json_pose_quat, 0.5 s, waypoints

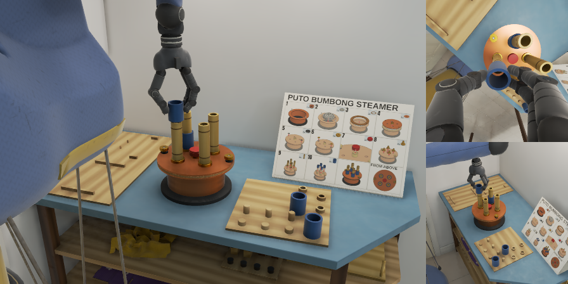R 621 -4 294, 0 -2 -100, 77 -64 1, 38, tips 0 -30 176, 15 30 178, -15 31 178. Base. Camera -397 -613 696, 83 39 -40, 43 -90 0
{"arm": {"position": [0.621, -0.004, 0.294], "rotation": [0.008, 0.905, 0.425, -0.002], "gripper": 0.038, "thumb": [0.000, -0.030, 0.176], "index": [0.015, 0.030, 0.178], "middle": [-0.015, 0.031, 0.178]}, "base": [0.000, 0.000, 0.000]}

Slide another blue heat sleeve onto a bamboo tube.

{"arm": {"position": [0.624, -0.002, 0.289], "rotation": [0.008, 0.905, 0.425, -0.001], "gripper": 0.024, "thumb": [0.000, -0.022, 0.174], "index": [0.015, 0.022, 0.176], "middle": [-0.015, 0.024, 0.176]}}
